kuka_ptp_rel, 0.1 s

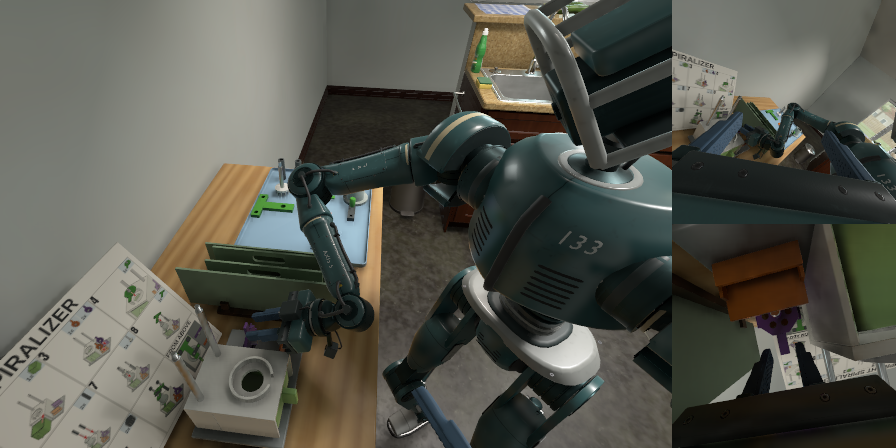R joints 68 35 -102 114 3 -109 115, 500 -213 104, 77 -51 -38, 55 84 0, 32. L joints 57 32 -14 88 -58 86 -18, 483 134 423, -7 -99 -10, -91 2 42, 110. Torso joints 452. Base. Camera 537 190 715, -35 -66 -66, -89 46 1

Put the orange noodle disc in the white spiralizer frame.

R: PTP_REL {A1 0.24, A2 -0.35, A3 0.06, A4 1.35, A5 0.39, A6 -1.96, A7 -0.95}
